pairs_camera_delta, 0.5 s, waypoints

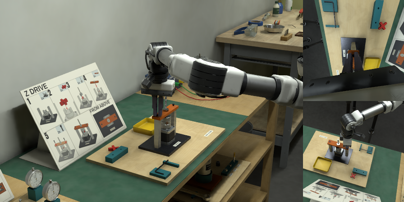R 22 41 1601, -1 93 36, -96 -10 25, 7. Base. Camera 761, 0 -94 -35

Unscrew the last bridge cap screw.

position x=+0 y=+0 z=+0 rotation rx=+0.0 ry=-1.7 rz=-0.7 grip=+15 | base forward=+0 left=+0 turn_left=+0.0
